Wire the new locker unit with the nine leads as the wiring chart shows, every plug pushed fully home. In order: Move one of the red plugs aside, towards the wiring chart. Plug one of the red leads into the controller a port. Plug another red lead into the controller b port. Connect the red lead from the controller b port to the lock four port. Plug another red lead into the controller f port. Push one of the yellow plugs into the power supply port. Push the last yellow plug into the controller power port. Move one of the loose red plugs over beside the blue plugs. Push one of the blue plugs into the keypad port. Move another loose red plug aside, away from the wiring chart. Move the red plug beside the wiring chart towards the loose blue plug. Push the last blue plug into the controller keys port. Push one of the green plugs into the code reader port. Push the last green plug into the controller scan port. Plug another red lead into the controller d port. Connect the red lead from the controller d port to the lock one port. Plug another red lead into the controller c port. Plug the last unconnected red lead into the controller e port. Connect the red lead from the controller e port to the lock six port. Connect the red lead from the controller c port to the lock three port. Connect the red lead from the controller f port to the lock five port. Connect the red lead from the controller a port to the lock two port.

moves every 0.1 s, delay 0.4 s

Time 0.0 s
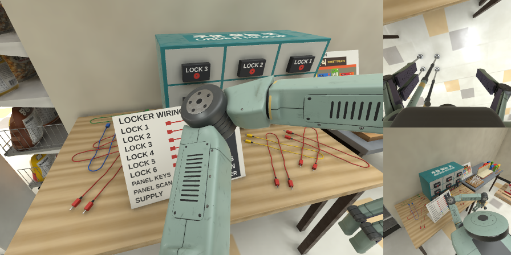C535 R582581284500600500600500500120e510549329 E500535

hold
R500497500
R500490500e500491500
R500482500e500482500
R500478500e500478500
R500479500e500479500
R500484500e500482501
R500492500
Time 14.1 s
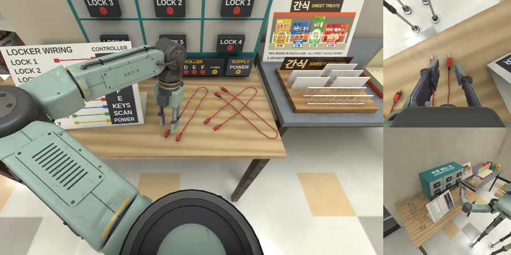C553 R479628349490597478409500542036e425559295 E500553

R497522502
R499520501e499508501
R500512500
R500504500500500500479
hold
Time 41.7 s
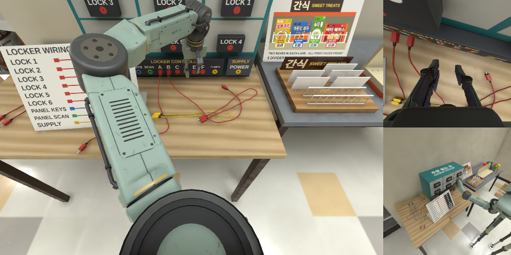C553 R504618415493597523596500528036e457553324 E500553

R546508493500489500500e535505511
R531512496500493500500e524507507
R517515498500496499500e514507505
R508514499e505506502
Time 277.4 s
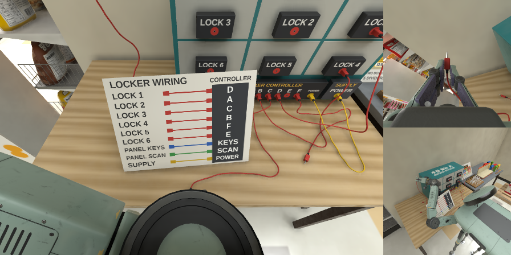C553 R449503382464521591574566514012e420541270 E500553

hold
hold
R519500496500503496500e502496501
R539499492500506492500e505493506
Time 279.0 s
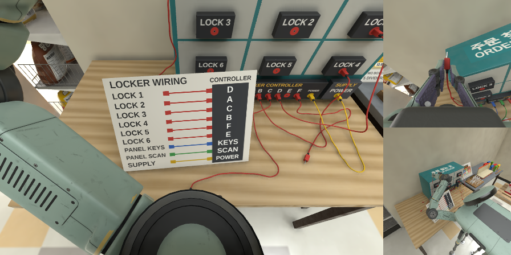C553 R498503374496532595593536492012e430537289 E500553

R539518496489505492500
R534526495485504495500
R526538495480502499500
R519549495474501503500e518499514
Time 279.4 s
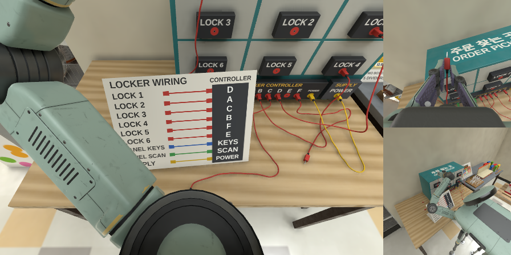C553 R517505373511539592596519481012e439537301 E500553

R511556495472500506500e515497510
R508561495471499508500e515498510
R509561497474498509500e518502514
R513562498475497509500e522507519
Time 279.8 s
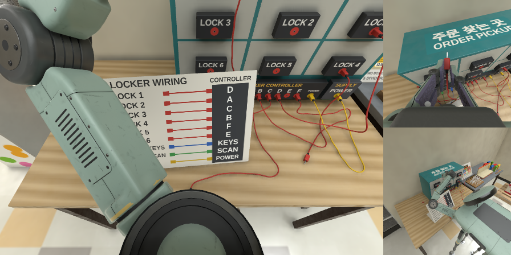C553 R530519371517560579596508473012e448536310 E500553

R517560499478496507500e525511522
R520559499481495506500e527514523
R523556500484494506500e529516522
R527554500485493506500e533518522
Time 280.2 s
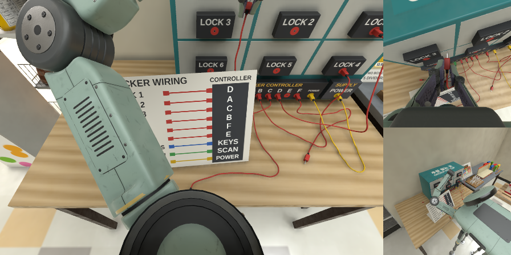C553 R535545370507587548596508472012e455536315 E500553

R531552500486493505500e537519522
R536549501488493504500e539511517
R540545501491492504500e543505513
R544541500493492504500e549509512
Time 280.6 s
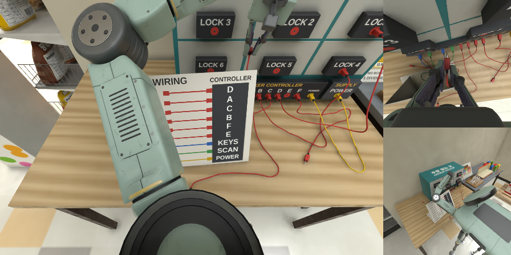C553 R544570370495597522597510478012e466542325 E500553

R549535501495492504500e554515510
R553531501497492503500e558517507
R555529501499492502500e559517503
R553527502502493500500e552516499
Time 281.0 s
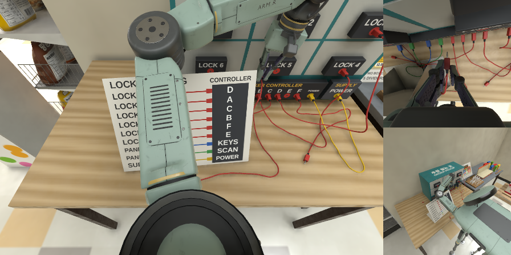C553 R560591370486599503598515488012e484547333 E500553

R546524504506495497500e537512497
R539521505510497494500e521509498
R527516506514500491500e497504501
R517513507516502489500
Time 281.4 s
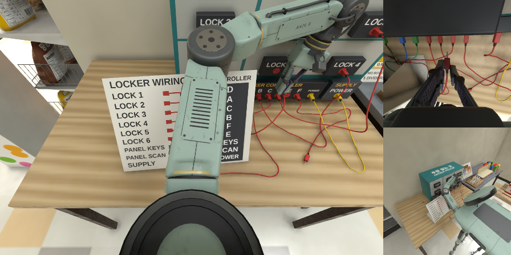C553 R582605370480598496598519498012e510554336 E500553

R511516508515502489500
R507520507511502491500e481512506
R504522505506501495500e490516505
R501520504e496514503
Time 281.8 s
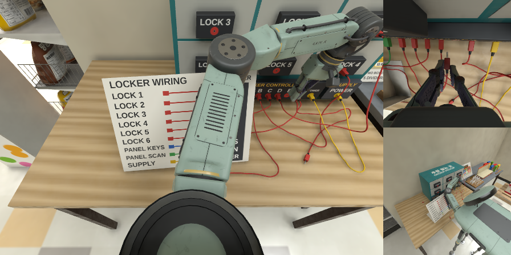C553 R597614372489599511599511504012e520558335 E500553

R500512502e499506501
hold
R500499500
hold
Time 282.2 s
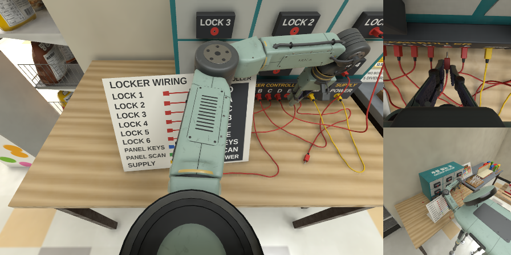C553 R600623375499597524600500503012e513563337 E500553

hold
hold
hold
hold
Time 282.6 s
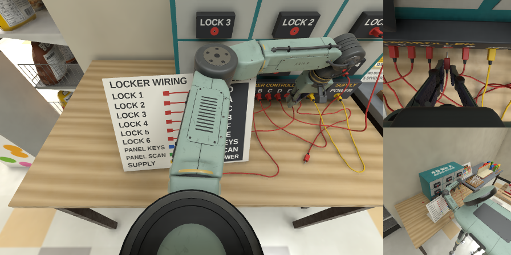C553 R600625375499597524600500503012e513564338 E500553

Re500495499
Re500484497
Re502479496
Re503478495
hold
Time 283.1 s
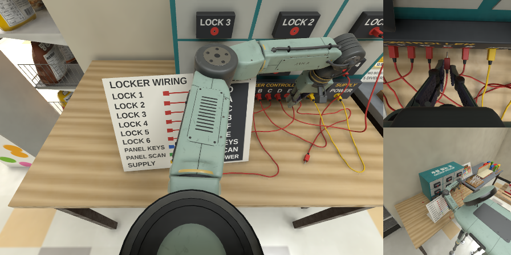C553 R600625375499597524600500503012e513564337 E500553

hold
hold
R499500501
R499500503
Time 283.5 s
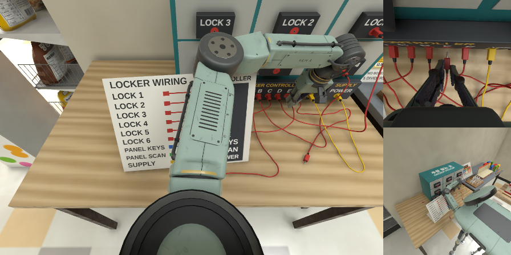C553 R600625375499597524600500503012e514557336 E500553

R499501506
R500501507499500500500
R500501506e502499499
R500500504
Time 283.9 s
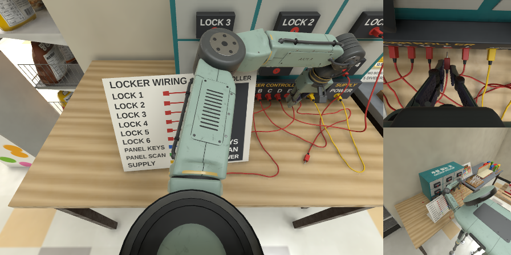C553 R600625376499597524600500503012e514556336 E500553

R500500505501500500500
hold
R499501503
hold
